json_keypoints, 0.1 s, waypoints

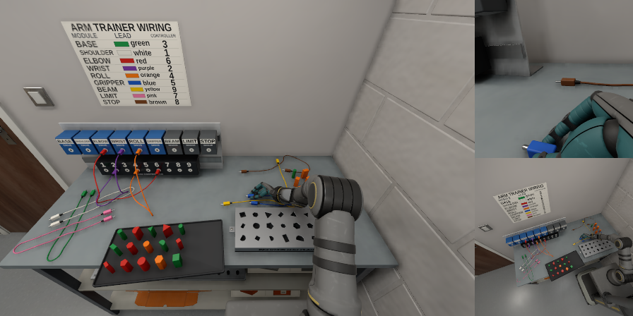R 565 87 11, -4 79 -61, 100 5 0, 3, tips 14 27 105, 13 49 106, 6 37 62. Base. Camera 25 158 667, 77 -1 -63, -1 -100 0
{"arm": {"points": [569.5, -7.3, 84.3, 553.4, 86.8, 10.6, 576.3, 87.9, 10.7], "thumb": [13.5, 27.3, 105.0], "index": [13.1, 48.9, 106.0], "middle": [5.7, 36.5, 62.1]}, "base": [0.0, 0.0, 0.000]}

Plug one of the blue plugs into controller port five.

{"arm": {"points": [571.0, -6.9, 83.1, 554.5, 86.8, 9.3, 574.8, 88.2, 9.4], "thumb": [14.4, 41.2, 100.0], "index": [15.6, 35.0, 100.5], "middle": [5.7, 36.5, 59.6]}, "base": [-0.1, 0.1, 0.000]}
